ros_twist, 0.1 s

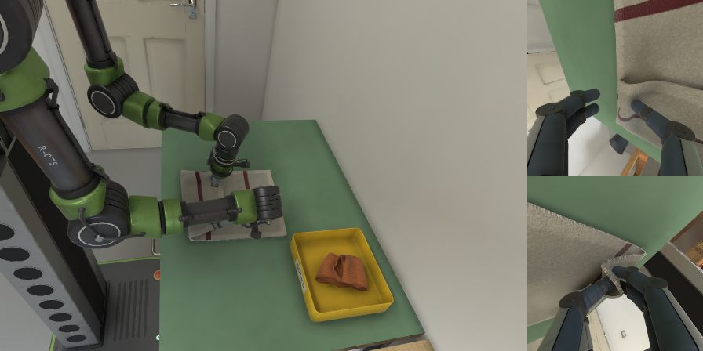R 371 -73 895, -65 28 -70, -69 -60 40, 0, tips 0 -5 145, 12 4 147, -12 5 147. L 383 123 911, -10 65 -76, -17 -76 -63, 43, tips 0 31 146, 12 -29 146, -12 -29 146. Base. Camera 290 -653 1664, 23 68 -70, 97 -21 12

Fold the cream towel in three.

right_twist: {linear: {x: 0.010, y: -0.048, z: -0.025}, angular: {x: -0.08, y: 0.02, z: -0.11}}
right_gripper: {position: 0.000}
right_thumb: {thumb_x: 0.000, thumb_y: 0.000, thumb_z: 0.000}
right_index: {index_x: 0.000, index_y: 0.000, index_z: 0.000}
right_middle: {middle_x: 0.000, middle_y: 0.000, middle_z: 0.000}
left_twist: {linear: {x: 0.004, y: -0.036, z: 0.061}, angular: {x: 0.00, y: 0.00, z: 0.00}}
left_gripper: {position: 0.042}
left_thumb: {thumb_x: 0.000, thumb_y: 0.000, thumb_z: 0.000}
left_index: {index_x: 0.000, index_y: 0.000, index_z: 0.000}
left_middle: {middle_x: 0.000, middle_y: 0.000, middle_z: 0.000}
cmd_vel: {linear: {x: 0.000, y: 0.000}, angular: {z: 0.00}}
